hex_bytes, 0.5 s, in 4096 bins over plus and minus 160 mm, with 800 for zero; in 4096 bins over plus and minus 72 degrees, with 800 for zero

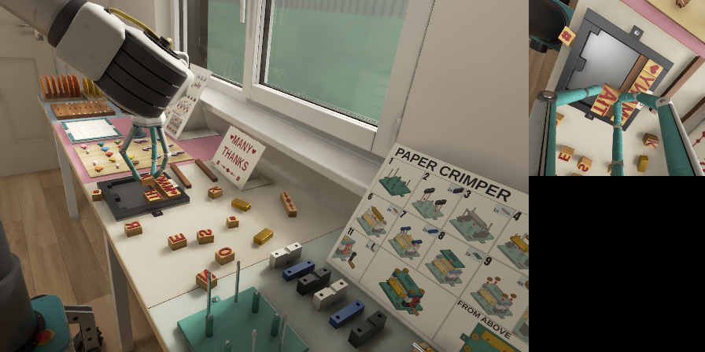R -268 429 825, 0 100 0, 81 0 59, 23, tips 0 -37 199, 7 5 199, -7 5 198. Base. Camera 495, 4 44 90, 100 -9 0

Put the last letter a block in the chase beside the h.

7FD80B83C80180F7F9F3E800800800800800800800800800800800800
